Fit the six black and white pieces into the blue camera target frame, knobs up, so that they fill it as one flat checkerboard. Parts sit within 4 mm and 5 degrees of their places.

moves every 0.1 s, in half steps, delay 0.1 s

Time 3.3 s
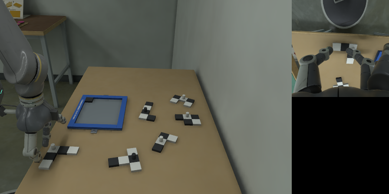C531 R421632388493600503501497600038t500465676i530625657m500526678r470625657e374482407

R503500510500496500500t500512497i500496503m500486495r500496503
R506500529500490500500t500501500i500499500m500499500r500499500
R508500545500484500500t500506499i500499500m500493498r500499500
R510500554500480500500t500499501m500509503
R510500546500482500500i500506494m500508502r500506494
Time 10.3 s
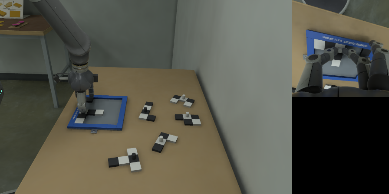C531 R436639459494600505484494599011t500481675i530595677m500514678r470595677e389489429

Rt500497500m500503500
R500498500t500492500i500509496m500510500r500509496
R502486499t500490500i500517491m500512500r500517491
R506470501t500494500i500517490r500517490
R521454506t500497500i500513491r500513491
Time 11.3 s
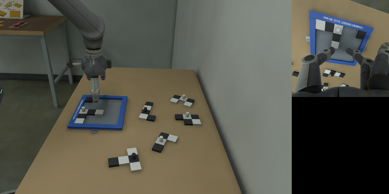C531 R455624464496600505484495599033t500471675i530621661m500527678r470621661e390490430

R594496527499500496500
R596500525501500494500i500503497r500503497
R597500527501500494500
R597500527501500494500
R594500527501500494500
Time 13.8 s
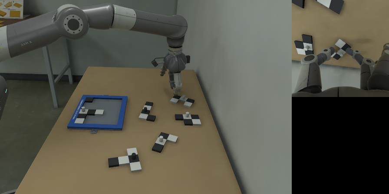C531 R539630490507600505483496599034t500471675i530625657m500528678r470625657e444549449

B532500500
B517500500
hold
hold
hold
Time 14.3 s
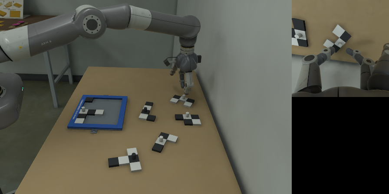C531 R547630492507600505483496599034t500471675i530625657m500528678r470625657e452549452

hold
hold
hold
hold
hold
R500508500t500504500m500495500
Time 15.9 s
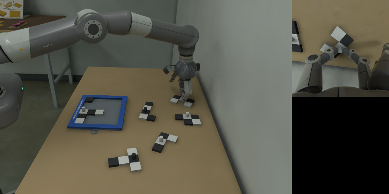C531 R547640492506600505483496599011t500481676i530625657m500515679r470625657e453553453

Rt500510496i500495505m500483492r500495505
Rt500517492i500493506m500472485r500493506
Rt500520491i500493506m500470484r500493506
Rt500520491i500492506m500470484r500492506
Ri500492506r500492506
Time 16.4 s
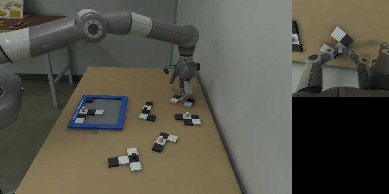C531 R547640492506600505483496599007t500482675i530617664m500513677r470617664e453553453

R500498500i500492506r500492506
R500486500i500492505r500492505
R496470498i500492505r500492505
R483450495500504500500
R467436494500512500500i500494503r500494503
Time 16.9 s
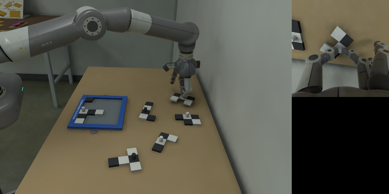C531 R546634492507600505485496599007t500482675i530605672m500513677r470605672e451547452

R450440489500532500500
R436454485498548501500i500496502r500496502
R426470483500558503500i500495502r500496502
R421480482500566503500
R418488482500568503500
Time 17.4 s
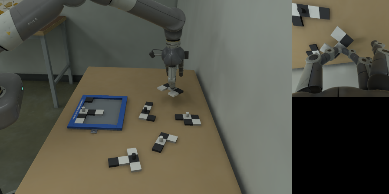C531 R528622488508600502531496595007t500482675i530597675m500513677r470598675e436520453

R418494482498568501500i500498501r500497501
R418498482498570501500
R418500482500570503500
R418500482500568503500
R418500482500568503500e440464518
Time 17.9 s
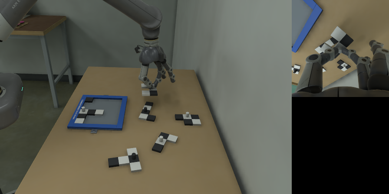C531 R505622482507600497584496555007t500482675i530595676m500513677r470595676e419505456

R418500482501568502500e440468515
R419500483498568501500
R420500480498568501500
R418500482500568503500
R418498482500568503500
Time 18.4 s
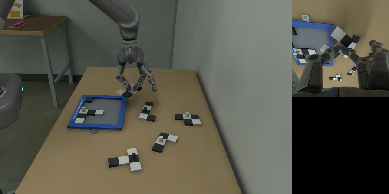C531 R482622476504600494599496490007t500482675i530595676m500513677r470595676e402496457

R421500482498568501500
R419502483498568501500
R419504483498568501500
R420510480501562502500
R420518480501554502500
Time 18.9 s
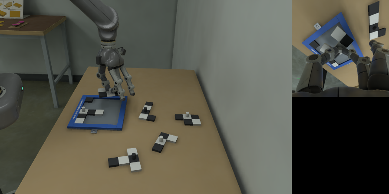C531 R459623471500600494573496432007t500482675i530595676m500513677r470595676e388489454

R431526484498536501500
R444532489498518501500
R461538490
R477538493
R490530498
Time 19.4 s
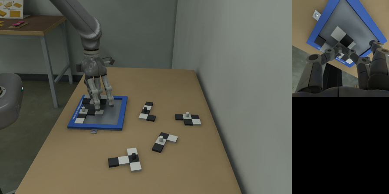C531 R446632467498600494559496420007t500482675i530595676m500513677r470595676e385489454

R497520500
R499510498
hold
hold
R500500503
R500500503497500500500
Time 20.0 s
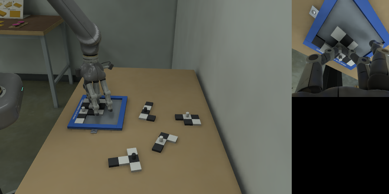C531 R445635467498600494560496420007t500482675i530595676m500513677r470595676e386490456

R498502501
R500504500
R500508500
R500508500
R499508498
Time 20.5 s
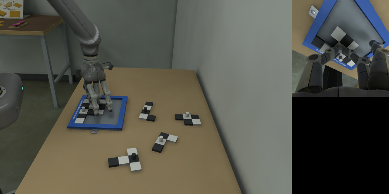C531 R445637467498600492560495420007t500482675i530595676m500513677r470595676e386491458

R497508500
R497508500
R499506498
R499504498
hold
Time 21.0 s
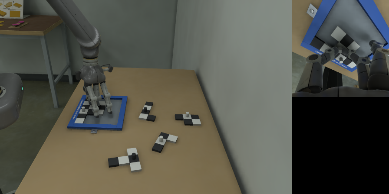C531 R445639467498600492560495420007t500483675i530595676m500513677r470595676e387492459

hold
Rt500510496m500484493
R499500498t500499500m500499500
Rt500498500m500501500
Rt500497500m500502500
Rt500497500m500503500
R500496500t500492500i500508496m500510500r500509496
R503484500t500491501i500517491m500511500r500517491
R507470499500502500500t500493501i500517490r500517490
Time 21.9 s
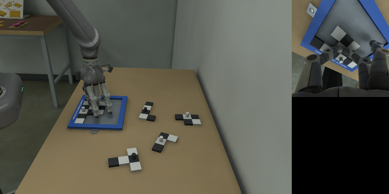C531 R444638467498600492560495420022t500476675i530599674m500521678r470600674e386491458

R525454495i500516489r500515490
R547444495500504500500i500514489r500514490
R571452491500512500500i500511492r500510492e514504501
R591466488502520499500r500506495e533518522
R601482487502524499500i500503498r500504497
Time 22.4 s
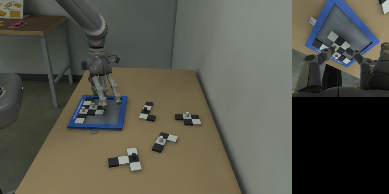C531 R457626466498600493554495416033t500471676i530623658m500527678r470621660e389490456

R604492485502526499500
R604498485502526499500
R602500486500526497500r500501499
R602500486502526496500i500501499
R602498486502526496500
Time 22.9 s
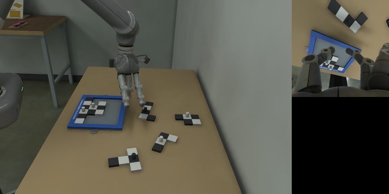C531 R486624463497600494531496405033t500471676i530623658m500527678r470625657e407502464

R604498485502526496500
R602500486502526496500i500502498
R602502486502526496500
R602502486502526496500
R602502486502526496500
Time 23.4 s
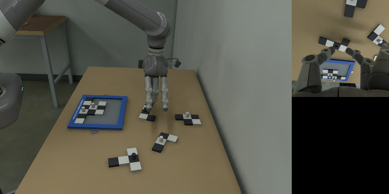C531 R515624459498600496506496400033t500471676i530623659m500527678r470625657e427519465

R602504486500526497500
R596510488500524497500
R588516488501520494500
R569524490502512496500
R549528494502506496500
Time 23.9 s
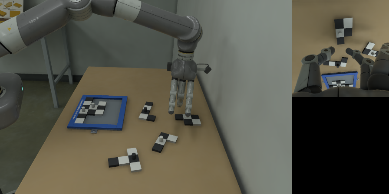C531 R541627456498600496483496401033t500471676i530623659m500527678r470625657e447541457

R530528496
R513520500
R504510502
hold
hold
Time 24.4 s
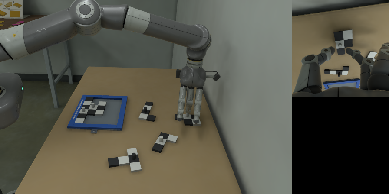C531 R547632456499600497482497402033t500471676i530623659m500527678r470625657e450546455

hold
hold
R500510500t500504500i500502498m500496500
R499520498t500505500
R499526498t500505500m500496500
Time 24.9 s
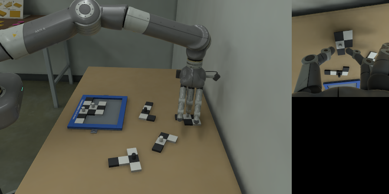C531 R547634456500600497482497402030t500472676i530622659m500525678r470625657e450547455

R500526500t500505500m500496500
R500522500t500505500m500496500
R500516500t500505500m500496500
R500508500t500505500m500496500
Rt500505500m500496500
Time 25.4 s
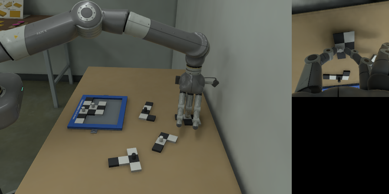C531 R547640455500600497482497402017t500480676i530622660m500520678r470625657e451549456

Rt500505500m500496500
Rt500505500m500496500
Rt500504499m500494498r500499501
Rt500511495i500499500m500482492r500494506
Rt500518491i500496504m500471485r500493506
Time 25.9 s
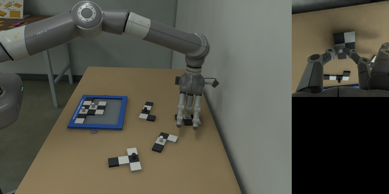C531 R547640456500600497482497402009t500484676i530621661m500516678r470623658e450549456

Rt500520490i500493506m500469484r500493506
Rt500520490i500493505m500468484r500492506
Ri500493505r500492506
R500498500i500493504r500492506
R497486500i500493504r500492505
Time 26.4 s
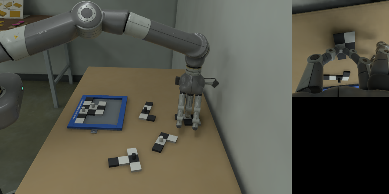C531 R547640455500600497482497402007t500485675i530610669m500516677r470611668e450549456

R494470499i500493504r500493505
R481450502500496500500i500492504r500495503
R465436505498488501500
R441438510498470501500i500494503r500500499
R419450512500452500500i500494503r500499500e430406531
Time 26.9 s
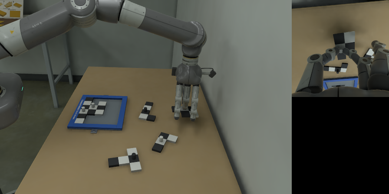C531 R539627456500600497493497400007t500485675i530599674m500516677r470604672e442534459

R403466514498442501500r500496502e419404527
R393482518498436501500r500494503
R387492517498434501500
R383498515497434500500
R383500518497432500500r500496501
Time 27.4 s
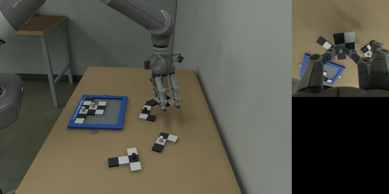C531 R509622460504600498552496415007t500485675i530595676m500516677r470598675e419508461

R383500518497432503500
R385500517497432503500
R386502515498432501500
R393506515498440501500
R405514513500448503500
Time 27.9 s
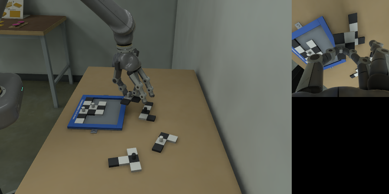C531 R478623464506600499593494463007t500485675i530595676m500516677r470595676e399491450

R420526513500464503500
R436534511498482501500
R457536507500494500500
R473536504
R486532501
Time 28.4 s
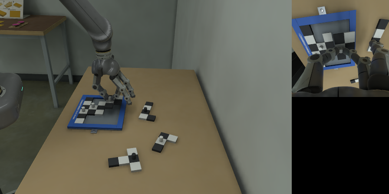C531 R462632467506600500598494481007t500485675i530595676m500516677r470595676e395489448

R494524499
R497512500
hold
hold
R500502500
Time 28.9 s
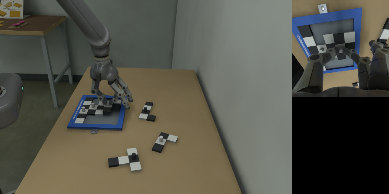C531 R461635467506600500598494481007t500485675i530595676m500516677r470595676e396490449

R500504500500498497500
R500504500
R500504500
R500506500
R500508500
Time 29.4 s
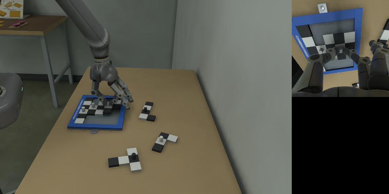C531 R461636467507600500598493482007t500485675i530595676m500516677r470595676e397490450

R500508500
R499508498500502500500
R499508498
R498506501
R500504500
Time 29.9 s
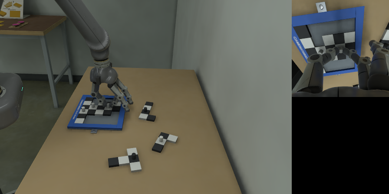C531 R461639467507600500598493481007t500485675i530595676m500516677r470595676e398491451

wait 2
R500500500t500510496m500483493
Rt500501500m500499500
Rt500498500m500501500
R500500500t500497500m500502500
Rt500496500m500503500
R500498500t500491500i500509496m500507500r500509496
R500486497t500489500i500517491m500510500r500516492
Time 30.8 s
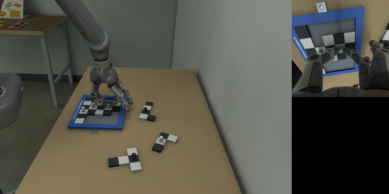C531 R461639467507600500598493481015t500481676i530595676m500520678r470595676e398491451

R503470495t500491500i500522486m500507500r500517490
R516454485500502500500t500494500i500518487m500503500r500516489
R533446471500504500500i500513490r500514490
R550452454501510502500i500508494
R563466438500518503500r500506495
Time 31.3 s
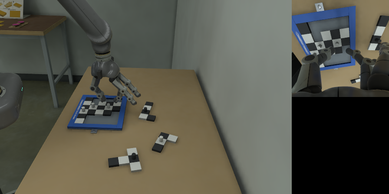C531 R466628462507600500597493478034t500471676i530622660m500527678r470621660e395488444

R571480432500520503500i500501499
R574490432498522501500i500501499
R572496431498522501500e549524509
R572500431500520500500
R574502432500522500500
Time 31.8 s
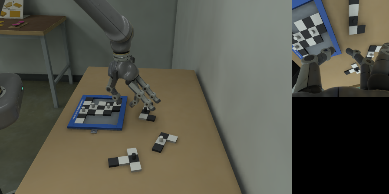C531 R486624443505600499591495459034t500470676i530623659m500527678r470624657e408493445

R574500429500522500500
R572502431500522500500
R571506432500522500500
R566512436500520500500
R558516442500516500500i500502498
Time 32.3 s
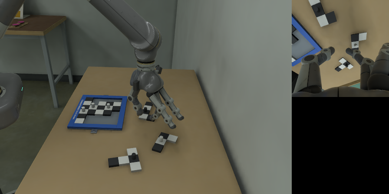C531 R507625425503600498581497441034t500470676i530623659m500527678r470624657e425503442

R546522455500510500500
R534528469499506498500
R522526482i500503497
R509520492500500497500
R500512497
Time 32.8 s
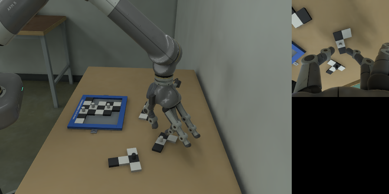C531 R517631415502600497576497435034t500470676i530623659m500527678r470624657e434511440

hold
hold
hold
R498508501t500504500i500502498m500495500
R498518501
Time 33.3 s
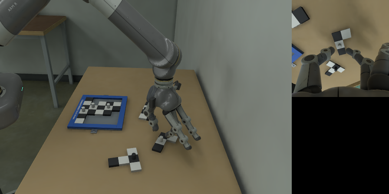C531 R517633415503600498576496435034t500470676i530623659m500527678r470624657e434511440

R500526503t500504500m500495500
R500528500t500504500m500495500
R500524500t500504500m500495500
R500514500t500504500m500495500
R500506500t500504500m500495500
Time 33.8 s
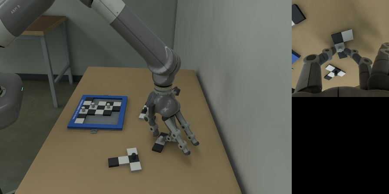C531 R517639415503600498576497435019t500477676i530622660m500519678r470624657e437514440

Rt500504500m500495500
Rt500504500m500495500
Rt500504500m500495500
Rt500503499m500494498
Rt500511495i500499500m500482491r500494505
Rt500518491i500496503m500471484r500493506
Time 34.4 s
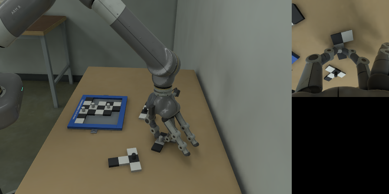C531 R517640415503600498576496435009t500481675i530620661m500513678r470623658e437514440

Rt500520491i500493505m500469483r500492506
Rt500520491i500495504m500469483r500492506
Ri500497502r500492506
R500498500i500499501r500492505
R500486500r500492505
